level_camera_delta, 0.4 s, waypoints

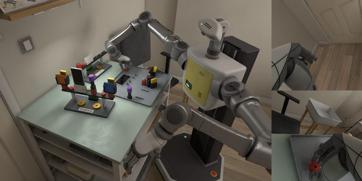R -83 829 1366, 0 100 0, 95 0 30, 20, tips 16 32 134, 26 69 135, 7 68 135, -11 44 66. L 27 639 415, 0 100 0, 93 0 38, 104, tips 9 10 133, 25 -112 135, 6 -113 135, -11 -113 131. Base. Camera 872, 0 61 79, 100 0 0

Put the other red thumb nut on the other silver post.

R500487500500500500485t501517496i499492498m500492497r500501495 L500500500 B500500500
